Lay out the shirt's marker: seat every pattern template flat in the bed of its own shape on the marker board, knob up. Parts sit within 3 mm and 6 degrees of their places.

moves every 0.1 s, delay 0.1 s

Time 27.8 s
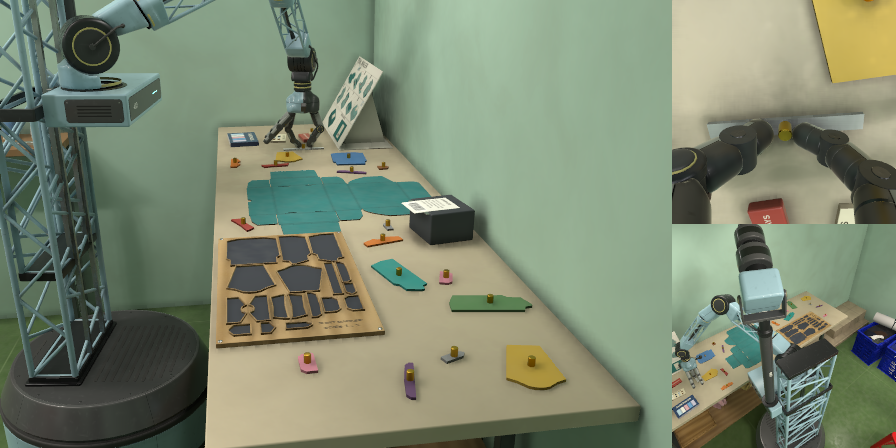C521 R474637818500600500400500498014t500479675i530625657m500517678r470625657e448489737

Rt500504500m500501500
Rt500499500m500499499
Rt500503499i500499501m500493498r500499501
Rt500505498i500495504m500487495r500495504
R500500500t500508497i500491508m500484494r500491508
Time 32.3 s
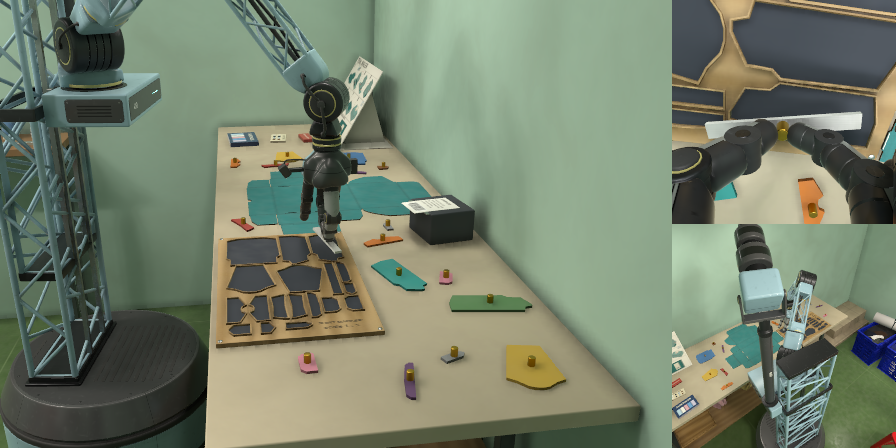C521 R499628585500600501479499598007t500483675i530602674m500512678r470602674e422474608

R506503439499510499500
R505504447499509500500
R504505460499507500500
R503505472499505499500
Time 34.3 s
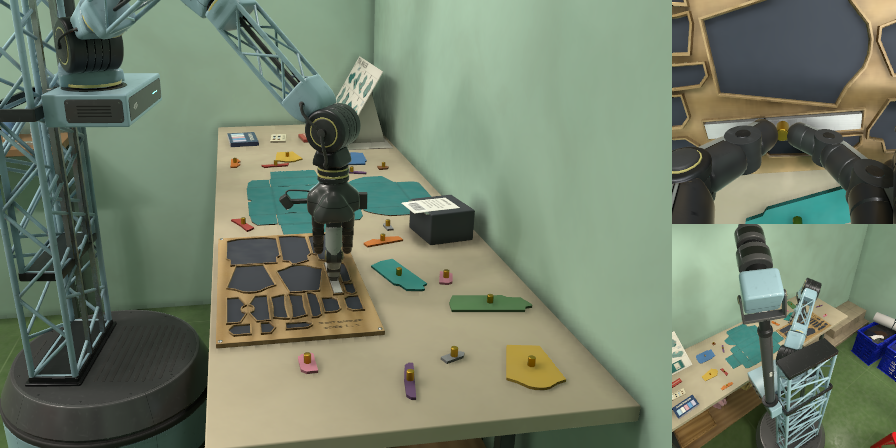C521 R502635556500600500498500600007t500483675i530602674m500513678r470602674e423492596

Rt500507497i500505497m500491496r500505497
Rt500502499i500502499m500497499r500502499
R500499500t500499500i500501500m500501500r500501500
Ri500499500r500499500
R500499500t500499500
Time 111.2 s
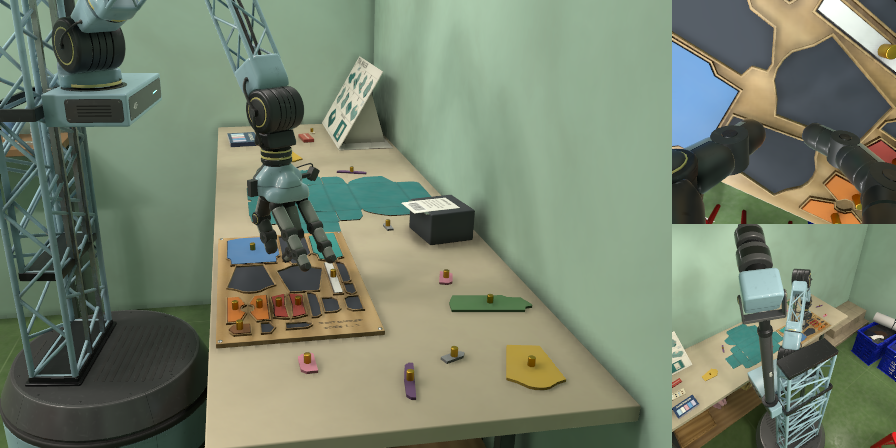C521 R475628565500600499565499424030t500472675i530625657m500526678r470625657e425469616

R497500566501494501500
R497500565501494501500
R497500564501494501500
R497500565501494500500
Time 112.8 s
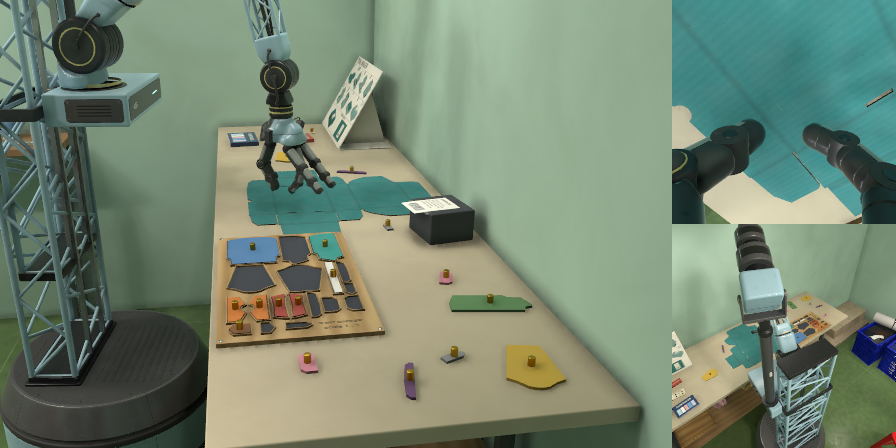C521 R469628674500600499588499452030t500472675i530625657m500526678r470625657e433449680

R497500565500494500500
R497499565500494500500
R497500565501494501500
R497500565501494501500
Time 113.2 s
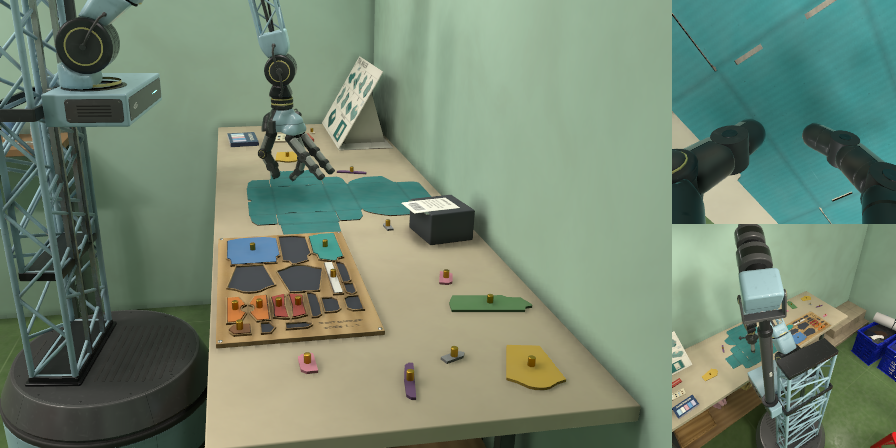C521 R467628701500600499591500459030t500472675i530625657m500526678r470625657e431449700

R497500564501494500500
R497499565500494499500
R497500565500494500500e490504539
R497500564500493500500e490506537
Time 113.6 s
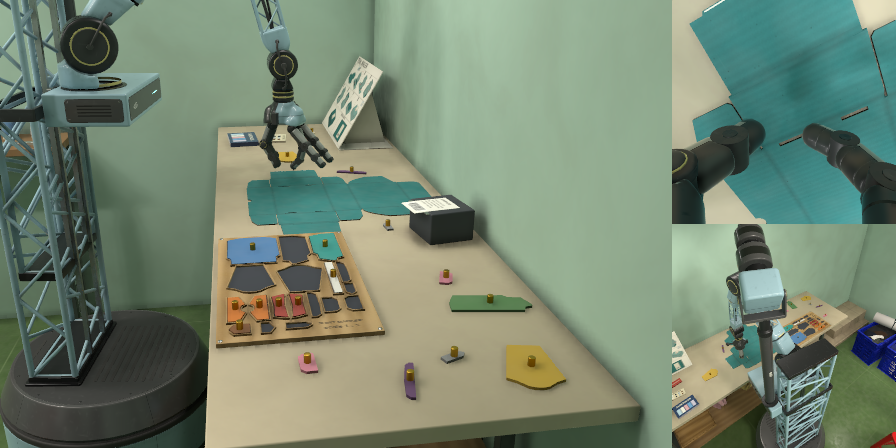C521 R465628728500600499594500467030t500472675i530625657m500526678r470625657e427450718

R497500564501493500500e489506536
R496500565501494500500e488507538
R497500565501494500500
R497500564500494500500
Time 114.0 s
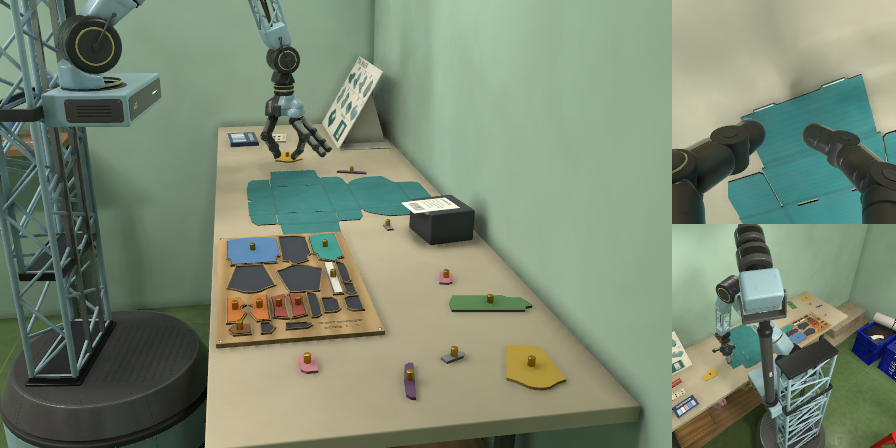C521 R464628754500600500597500476030t500472675i530625657m500526678r470625657e422453733

R497500564500494500500
R497502562501494500500
R498504556501495500500
R497506545501496500500
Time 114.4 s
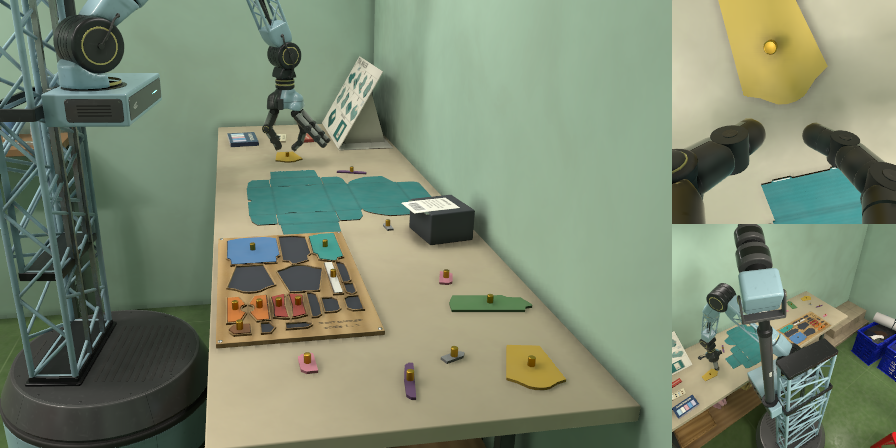C521 R463629779499600499599501484030t500472675i530625657m500526678r470625657e417458747

R498506535501496499500
R498505523
R500503512
R500502505
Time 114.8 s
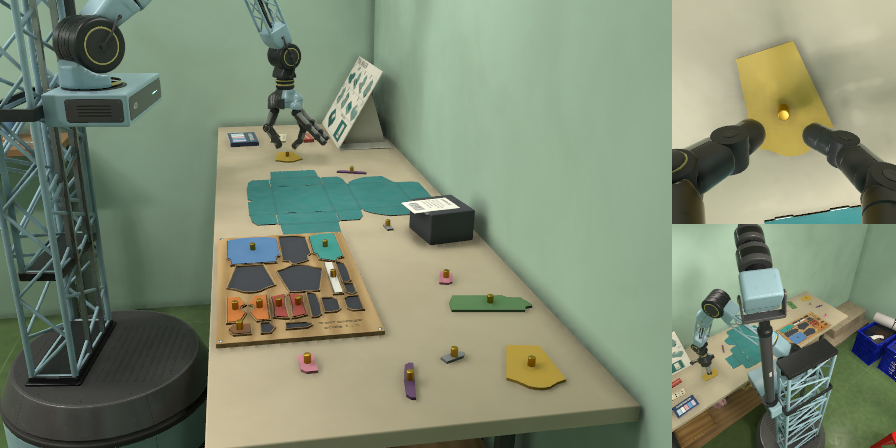C521 R462631790500600500599500487030t500472675i530625657m500526678r470625657e416462753

hold
hold
hold
R499506500m500499500
R499511500t500504501m500495500
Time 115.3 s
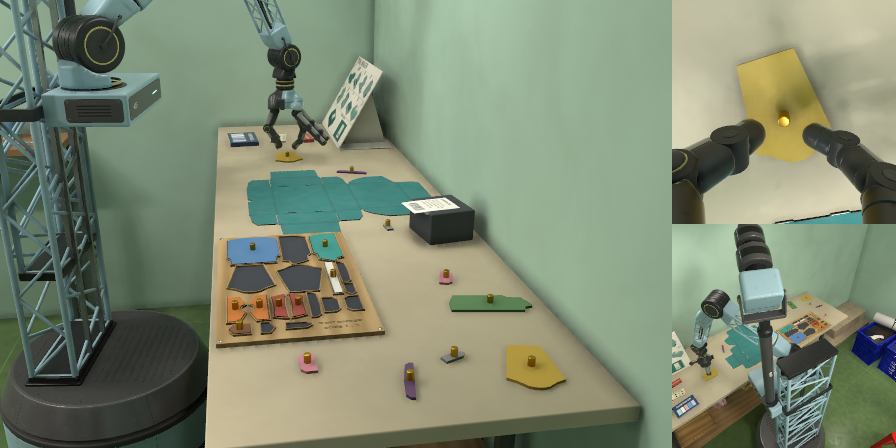C521 R462631791500600500599500487030t500472675i530625657m500526678r470625657e416462753

R500514500
R501511500500499500500t500504500m500495500
R500508499t500505500m500495500
R499505500500500500500t500506500m500495500
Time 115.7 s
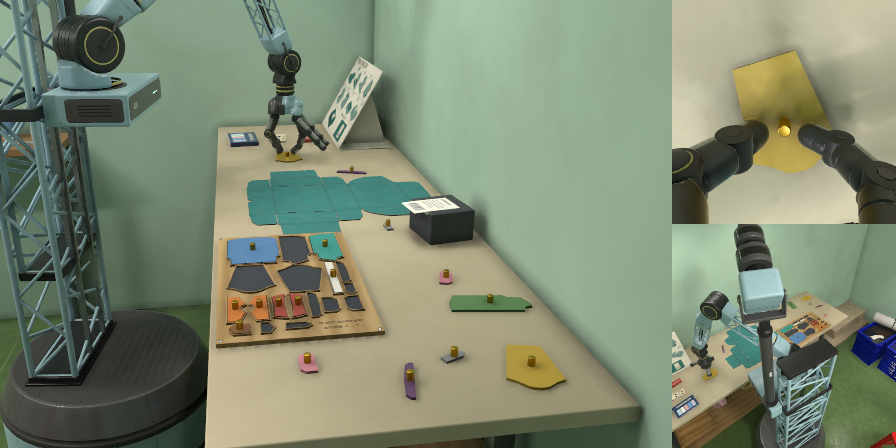C521 R462637791500600500599500488022t500476676i530625657m500521678r470625657e418466755

R499502500m500495500
Rt500505500m500495500
Rt500505500m500499500
Rt500505500
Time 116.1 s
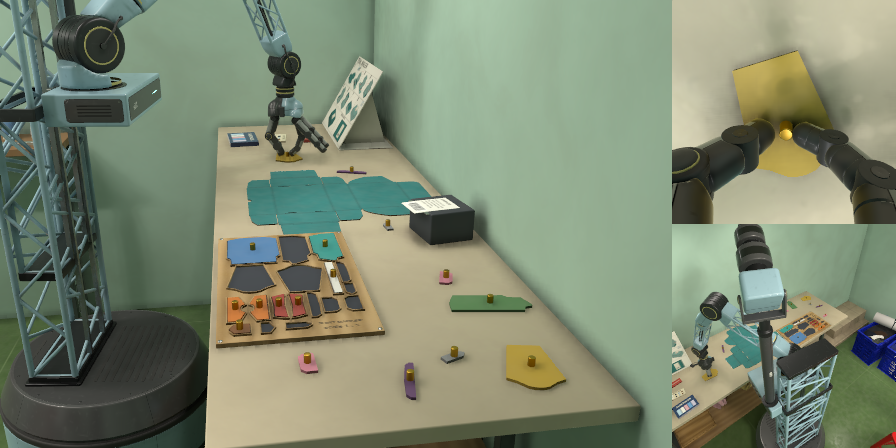C521 R462637791500600500599500488012t500481676i530625657m500517679r470625657e419467755

Rt500505500
Rt500505500
Rt500502499m500496498
Rt500504498i500498501m500490496r500498502
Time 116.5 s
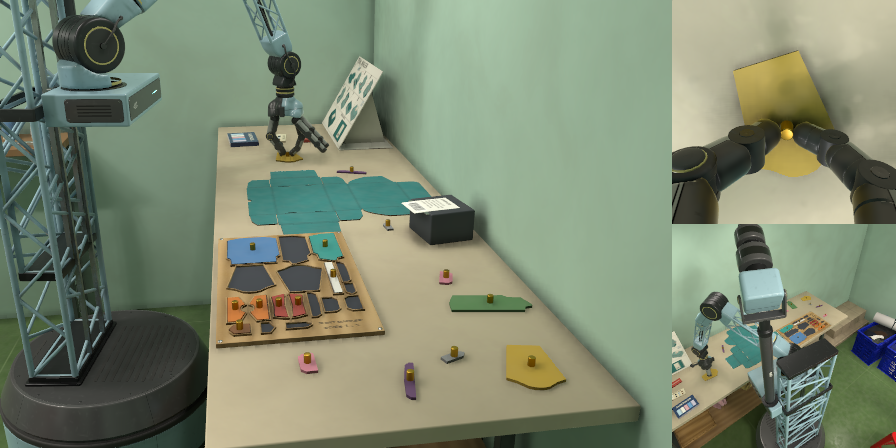C521 R462637791500600500599500488009t500485676i530625657m500518679r470625657e419467755

Rt500507497i500494505m500484494r500494505
R500498500t500509496i500493506m500483493r500491508
R500494499i500492506m500484494r500492507
R500488495i500492506r500492506
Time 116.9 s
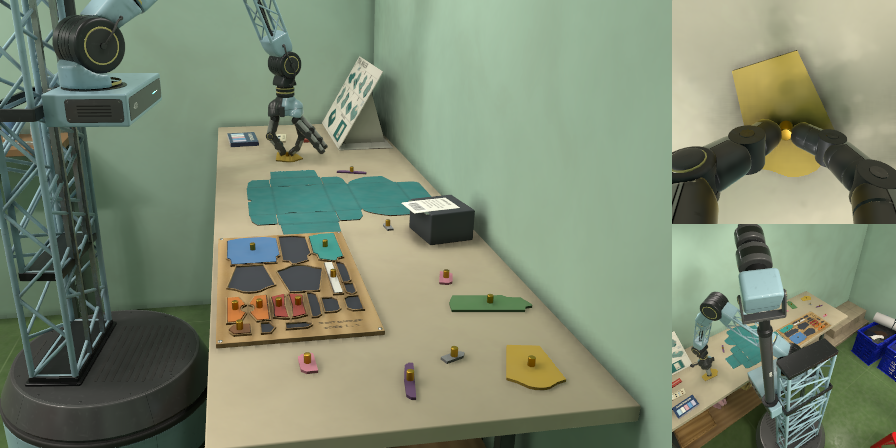C521 R462637791500600500599500488007t500486676i530619662m500515678r470618663e419466755

R500484489i500492506r500492506
R500483476i500492505r500494504
R500483463i500492505r500498501
R500486447i500492505
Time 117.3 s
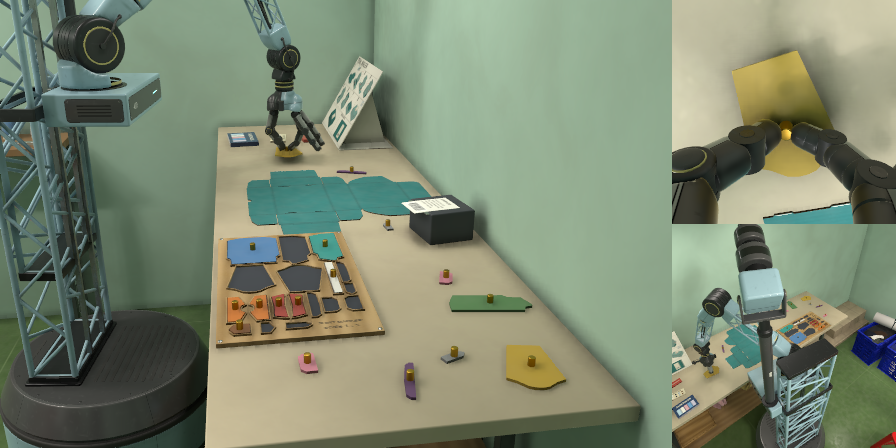C521 R462630782500600500599500488007t500486676i530607670m500515678r470606672e417459748

R499490437i500492505
R499495432500501500500
R499498432
R499500432499501501500
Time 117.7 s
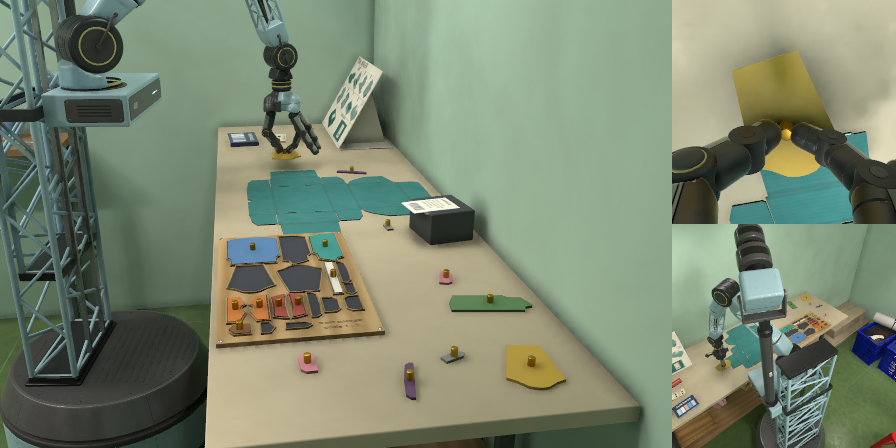C521 R462627755501600501599499487007t500486676i530600675m500515678r470603673e421452732

R499500432
R499500432
R499499432500501500500
R500499432
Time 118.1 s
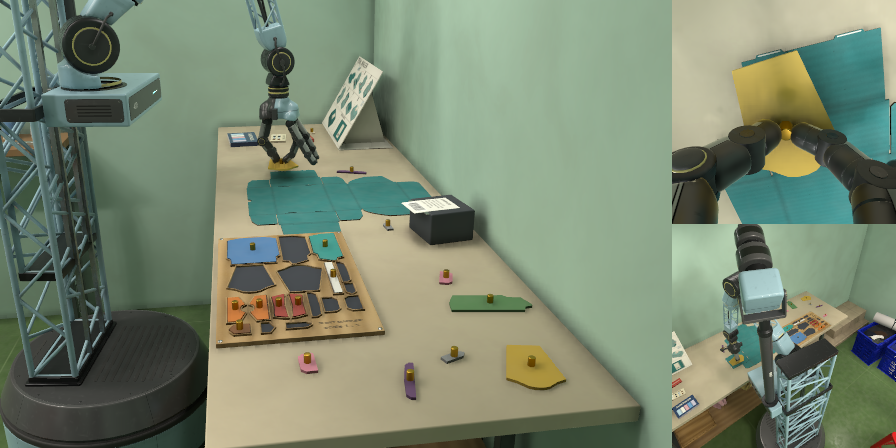C521 R461627727500600500599500486007t500486676i530599675m500515678r470603673e426448714

R500500432
R499500432499501501500
R499500432
R499500433
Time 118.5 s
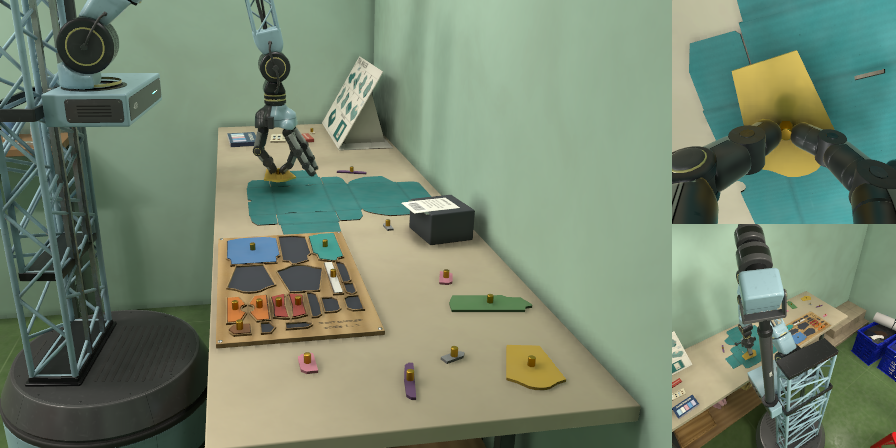C521 R462627703500600500599500485007t500486676i530599675m500515678r470603673e429447699

R499500434
R499500436
R499499436499501500500
R499500435
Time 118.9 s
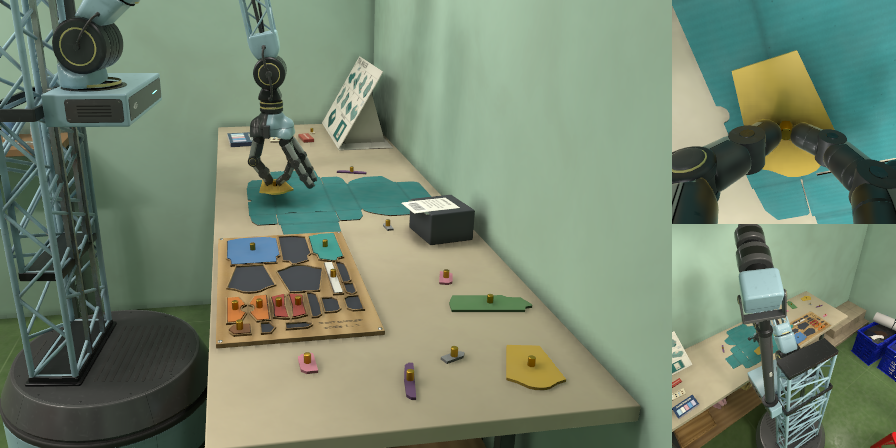C521 R462627673500600500599500485007t500486676i530599675m500515678r470603673e430447674

R499500435
R499500434
R499499433500501500500
R499500433
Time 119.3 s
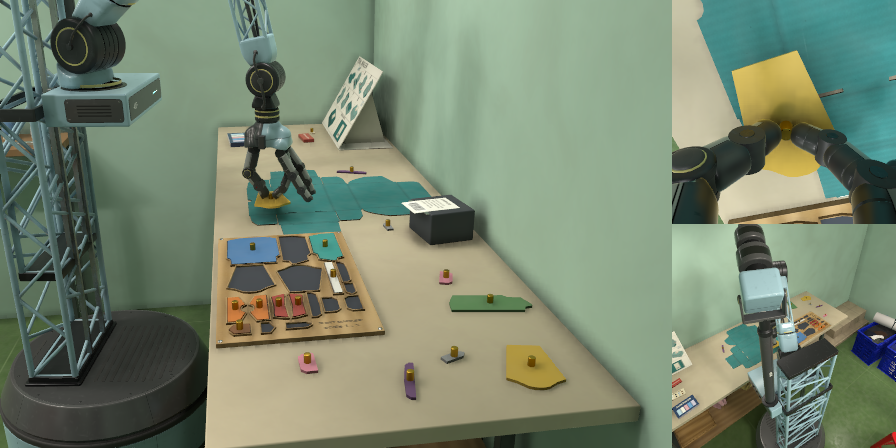C521 R462627649500600500599500485007t500486676i530599675m500515678r470603673e428448659

R499500432
R499500432499501500500
R499499432
R499500433e481510456
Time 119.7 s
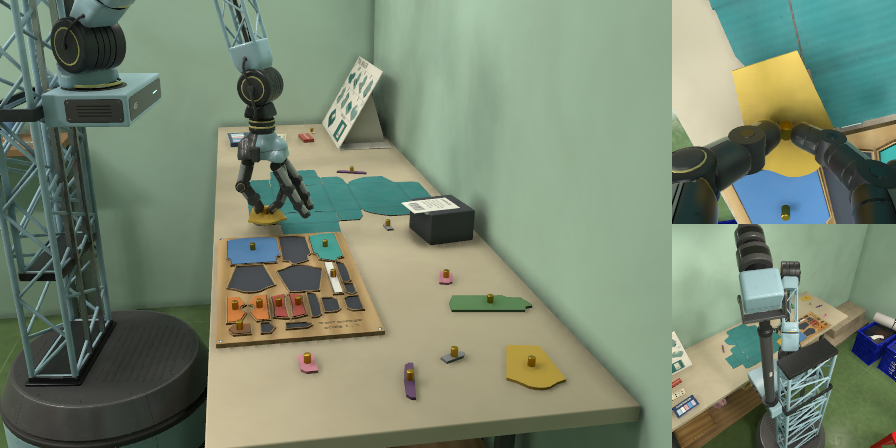C521 R461627618500600500599500483007t500486676i530599675m500515678r470603673e421451636

R499500433e481512456
R499500432e482513460
R499500432499501499500e485514464
R499500432e485516465
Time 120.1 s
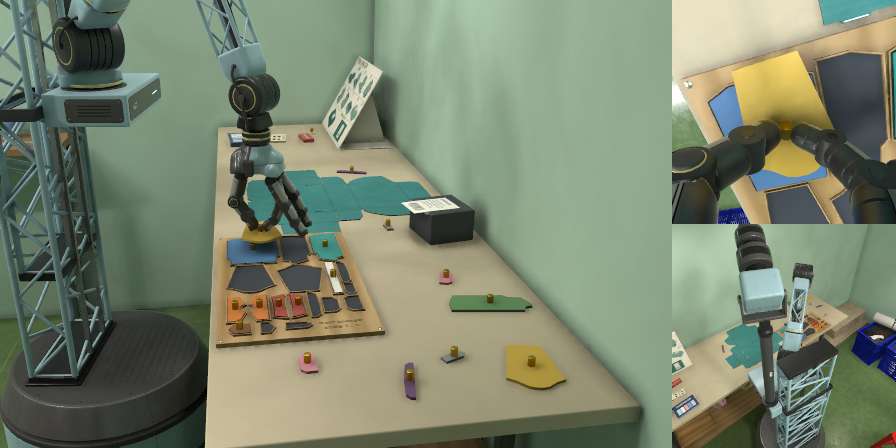C521 R461627590500600500599500483007t500486676i530599675m500515678r470603673e413457618

R499500433e486518467
R499502437500501500500e489520469
R499504444
R500504455
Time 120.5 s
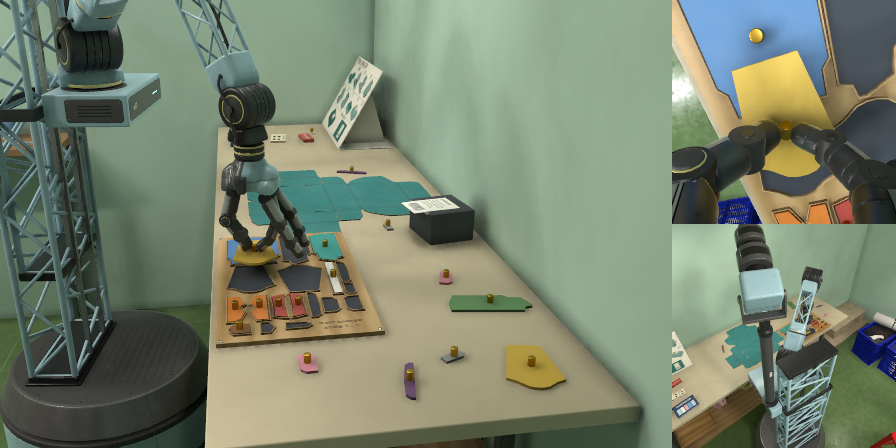C521 R461628567500600500598500482007t500486676i530599675m500515678r470603673e409463608

R500505468
R500504481
R500503490
hold
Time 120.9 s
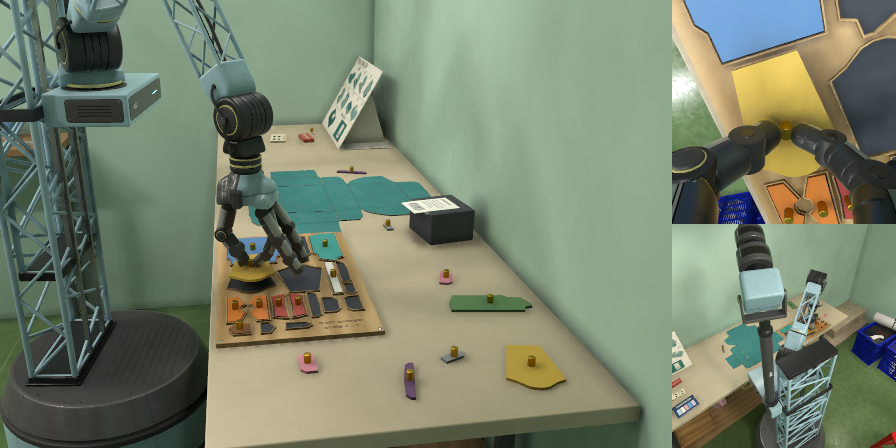C521 R461630555500600500598500482007t500486676i530599675m500515678r470603673e407469600

hold
R500500500
R500500500
hold
R499502500
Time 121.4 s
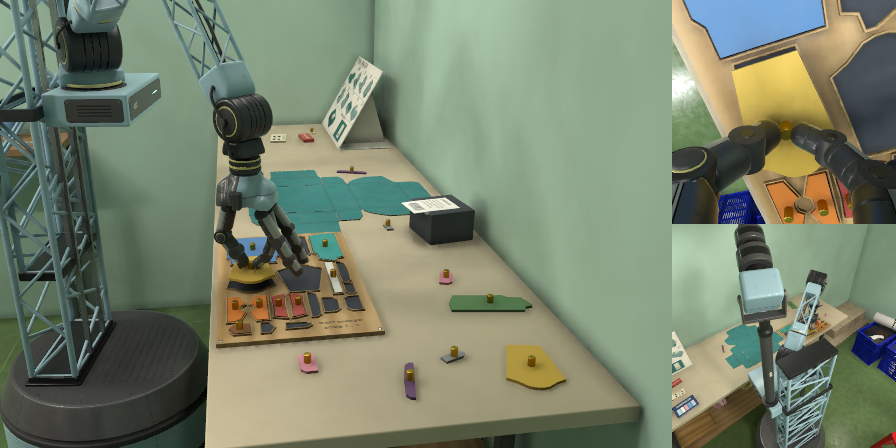C521 R461630554500600500598500482007t500486676i530599675m500515678r470603673e407469600

R498506500500501500500
R498509500
R500509500
R500507500
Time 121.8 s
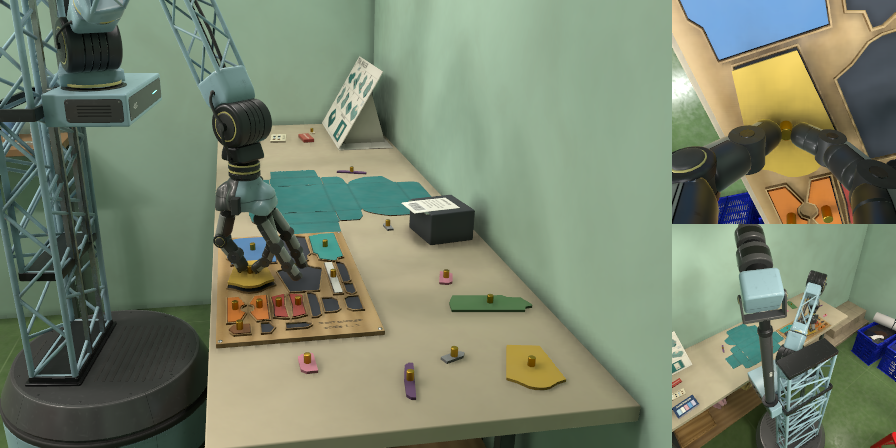C521 R461633554500600500598500481007t500486676i530599675m500515678r470603673e408471599

R500505500
R500503500
R500502501
hold
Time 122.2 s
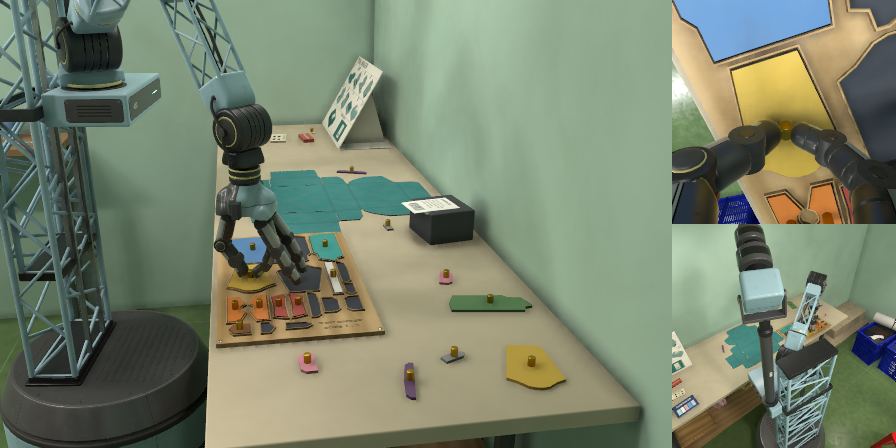C521 R461635554500600500598500481007t500486676i530599675m500515678r470603673e409472599

R500501500
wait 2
R500500500t500506498m500491497r500503498
Rt500501499m500498499r500501499
Rt500499500m500501500r500501500
hold
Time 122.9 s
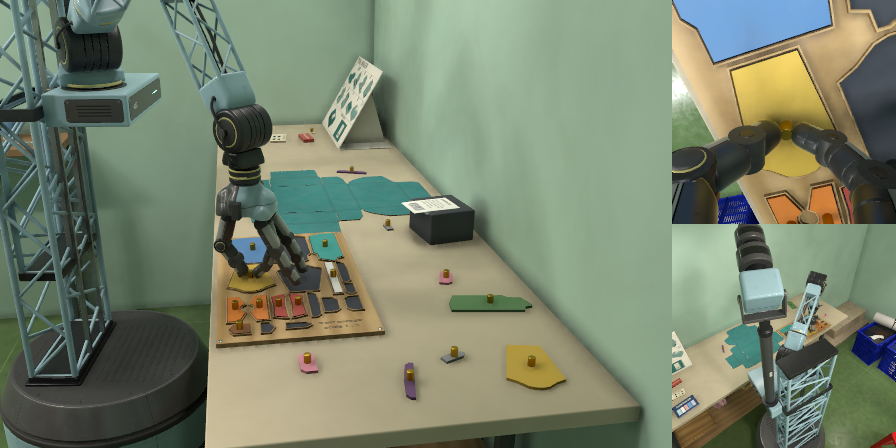C521 R461635554500600500598500481009t500485676i530599675m500517678r470601675e409472599

R500499500t500499500m500501500
R500498500t500499500
R500496500t500495500i500503498m500503500r500502499
R500494501t500491500i500512492m500507500r500510493
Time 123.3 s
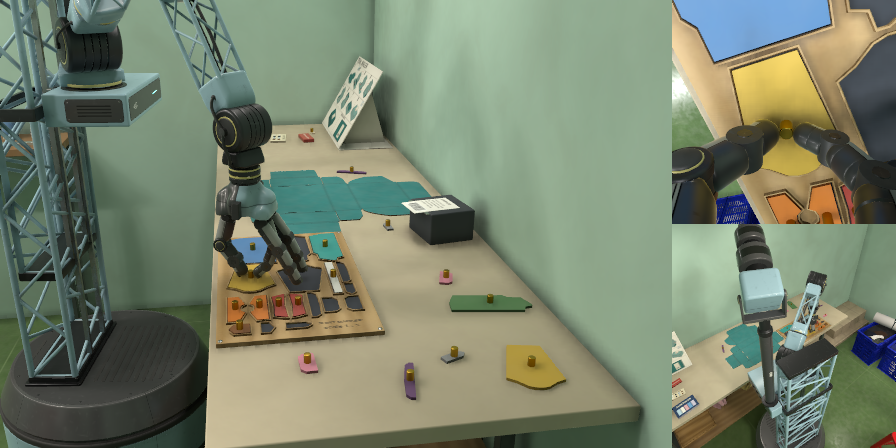C521 R461634554500600500598500481012t500483676i530600675m500518678r470604673e409472599

R501491505t500489500i500518488m500509500r500512492
R503489510i500516489m500506500r500508494
R506488522i500514490m500502500r500513489
R510489535500499500500i500509493r500510492
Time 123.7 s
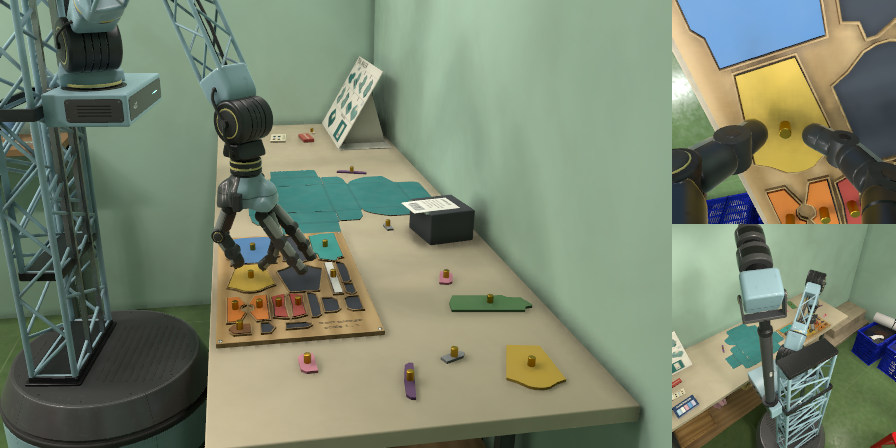C521 R462630558500600500598500481030t500473676i530618662m500526678r470612667e409468602

R514493549i500506495
R517496557500499500500r500505496
R518498562500499500500i500502498r500505496
R518499563i500503497r500505496
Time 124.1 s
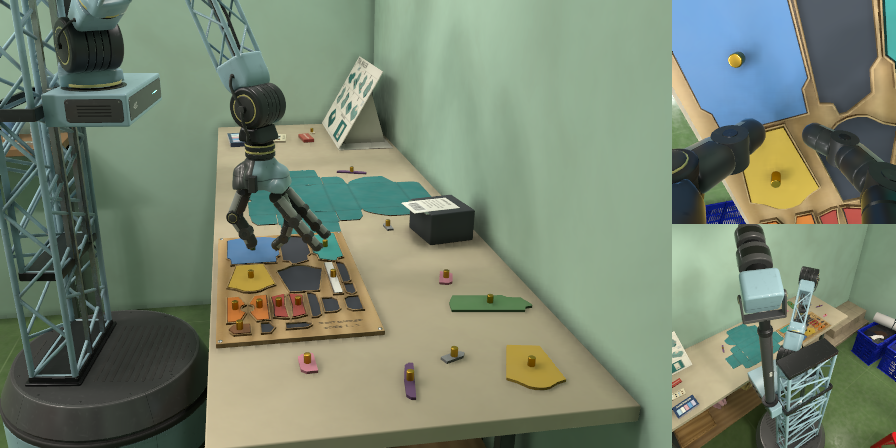C521 R467628577500600499598499482030t500472676i530622659m500526678r470618663e413463611

R518500563500499501500r500505496
R518500562501498501500r500504496
R518500563
R518500563r500502498
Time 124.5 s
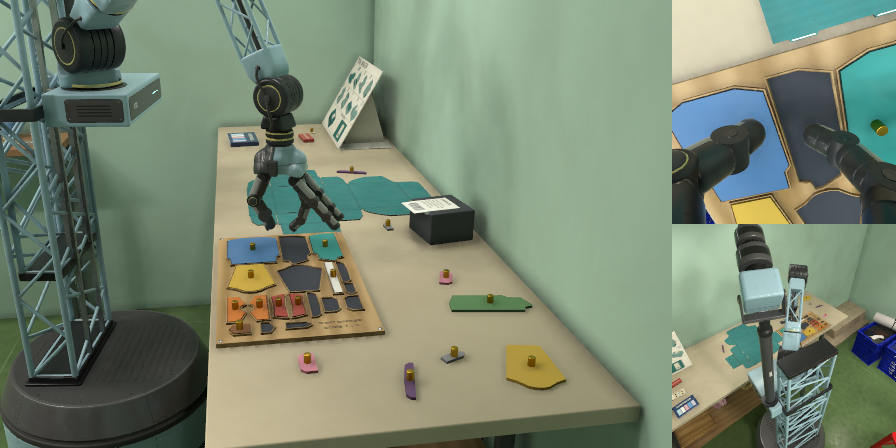C521 R475628606500600500599500484030t500472676i530622659m500526678r470624658e424458629

R519499563500499500500i500504496
R518499563500498500500
R517500562
R518500562
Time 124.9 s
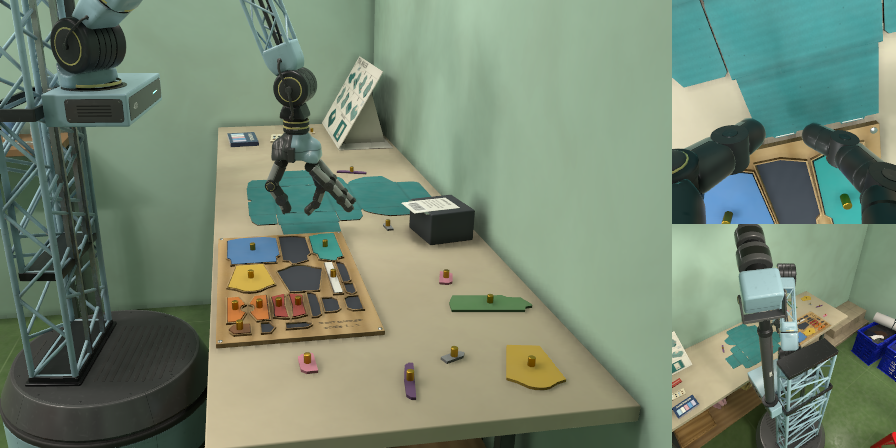C521 R482628632500600499599500485030t500472676i530622659m500526678r470625657e432456646

R519500562501499500500
R518500563
R517500563500498500500
R518500563e510502538
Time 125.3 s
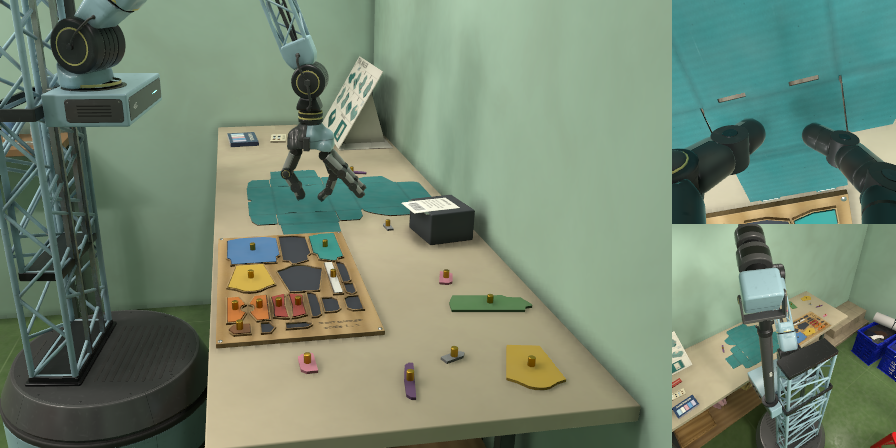C521 R489628658499600500599501487030t500472676i530622659m500526678r470625657e437456663

R518500563e509503536
R518500561501499499500e509504537
R518500562e509505539
R518500563500498500500e508506539
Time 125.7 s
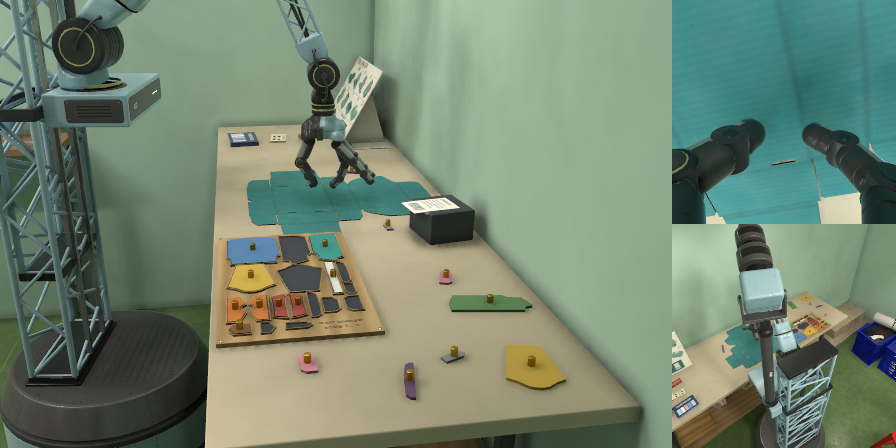C521 R496628680500600500599500488030t500472676i530622659m500526678r470625657e440457675

R518499563e507508539
R518499563e506508538
R518500563501499499500e505510537
R518501562e505511537
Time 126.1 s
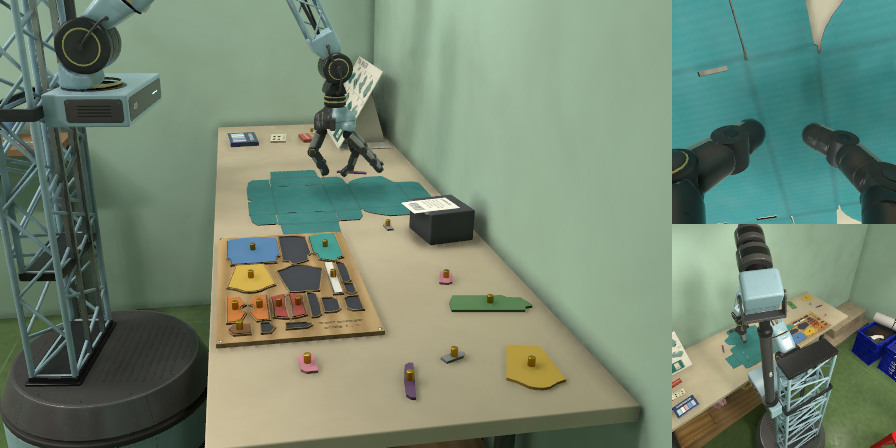C521 R504628709500600500599500490030t500472676i530622659m500525678r470625657e444461695

R518500562500499500500e505513536
R517501561500498500500e505514535
R516503556
R514505549
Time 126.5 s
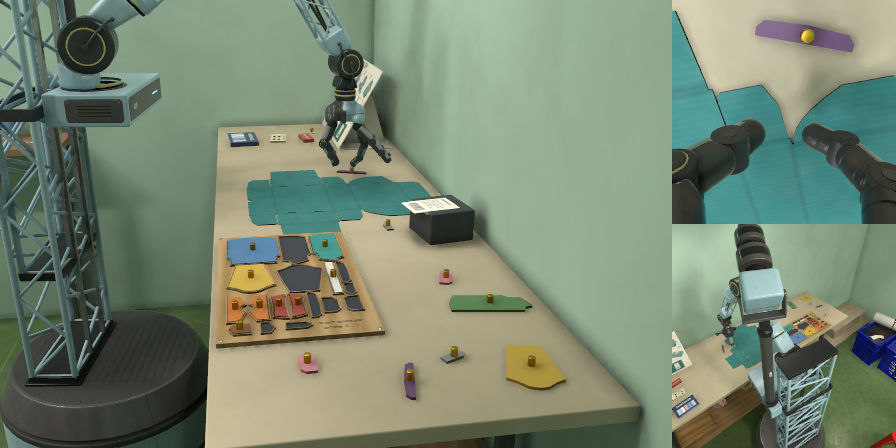C521 R510629732499600500600501492030t500472676i530622659m500525678r470625657e445465706

R511506538
R508506527501499499500
R504504515
R502503506
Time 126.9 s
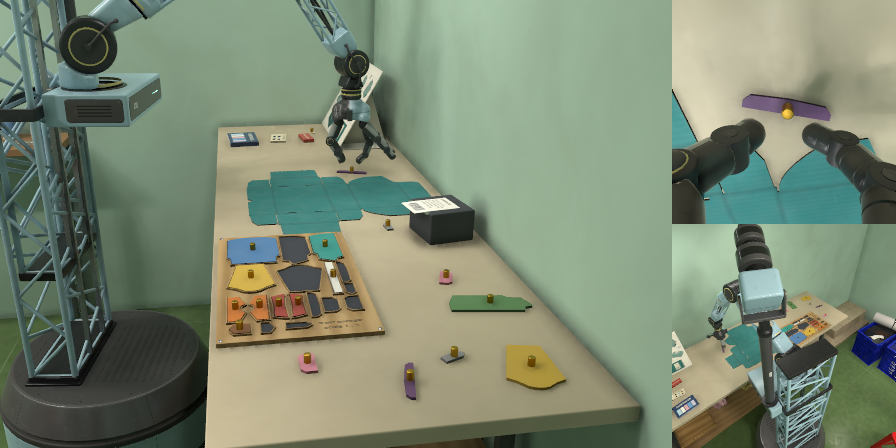C521 R514631747500600500600500493030t500472676i530622659m500525678r470625657e447472717

R501502502
hold
hold
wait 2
R500505499t500502500i500502498m500498500
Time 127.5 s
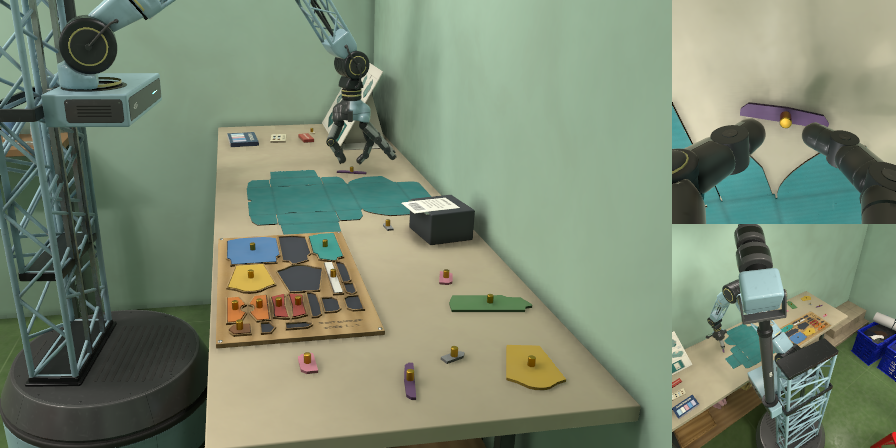C521 R514632747500600500600500493030t500472676i530622659m500525678r470625657e447473717

R501510499t500505500m500495500
R501513499m500495500
R501511500t500505500i500503497m500494500
R499508500t500505500m500494500
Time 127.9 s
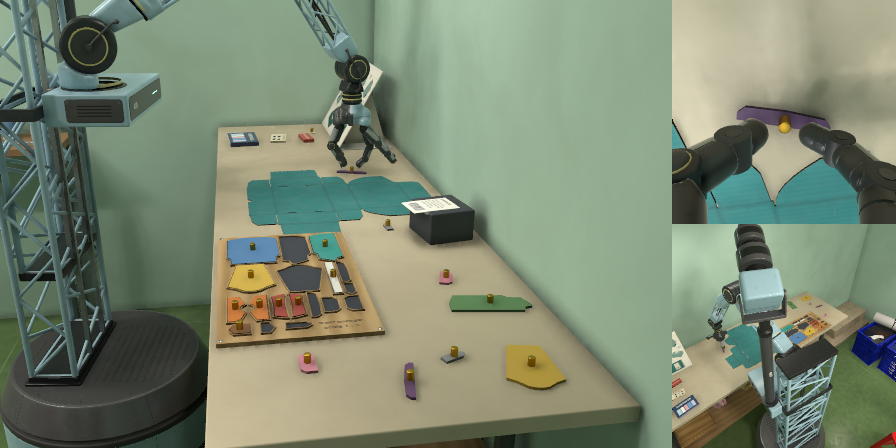C521 R514635747500600500600500493023t500475676i530621660m500522678r470625657e449475717

R499505500t500505500m500494500
Rt500505500m500494500
R500501500t500505500m500494500
Rt500505500m500499500
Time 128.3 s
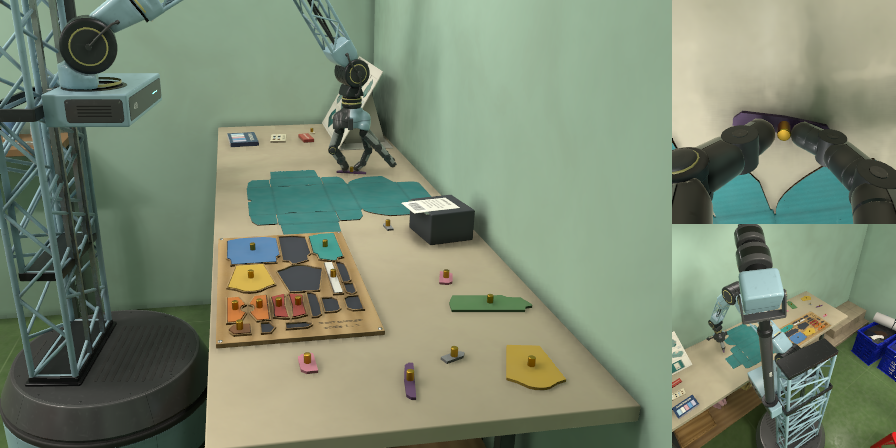C521 R514637747500600500600500493012t500481676i530620661m500515678r470625657e450476718

Rt500502499m500496498r500499501
Rt500505498i500502498m500491496r500495504
R500500499t500507496i500497502m500485493r500493506
R500497499t500508496i500494505m500484493r500493506
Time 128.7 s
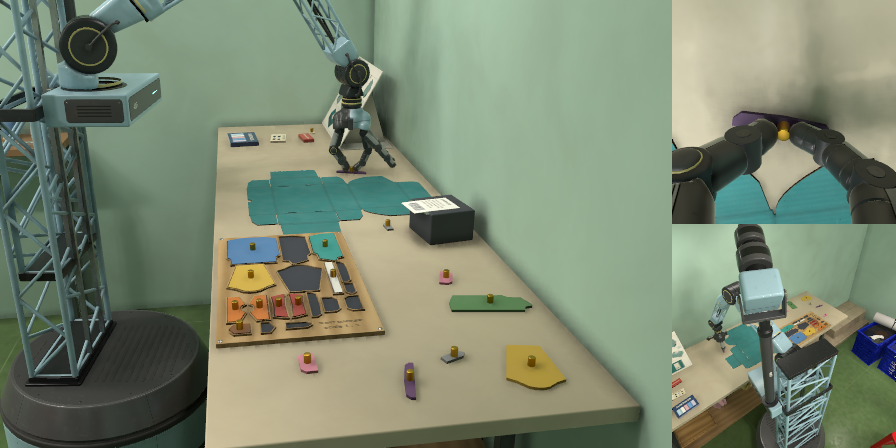C521 R514637747500600500600500493007t500483675i530618663m500514678r470621660e450476718

R500492499t500508497i500493505r500492506
R500486496500501500500i500495503r500492506
R499482490500502500500i500496503m500486494r500492506
R499479477500504500500t500509497i500493504r500492505
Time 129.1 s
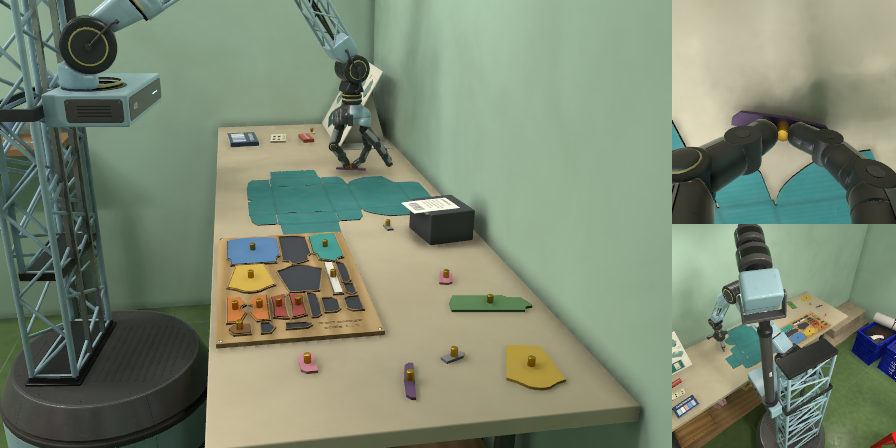C521 R514634746500600500600500492007t500483675i530610668m500513678r470613666e449474717

R499478464500507500500i500493504r500492505
R497481450500510500500i500497502r500492505
R497484441500511501500i500496502r500492505
R497490437500512501500
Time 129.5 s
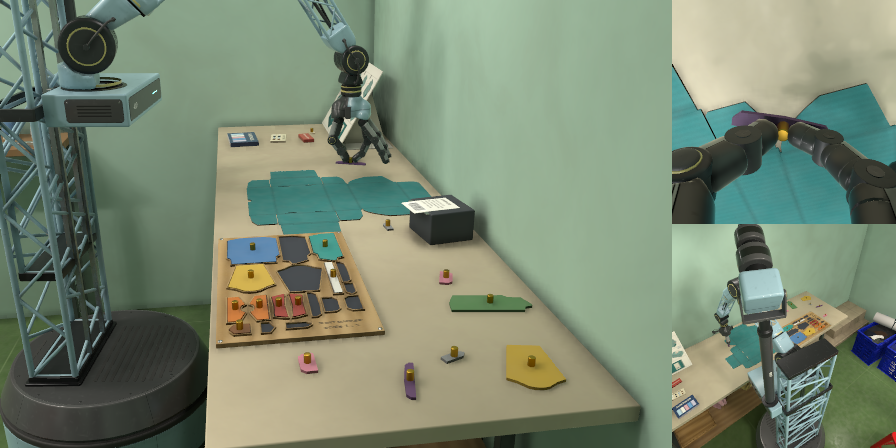C521 R513625727500600500598500479007t500483675i530605672m500513678r470603673e445465706

R497496435500512501500i500497501r500497502
R497499435500512500500i500497501r500499500
R497500435499512500500i500496502
R497500436499512500500
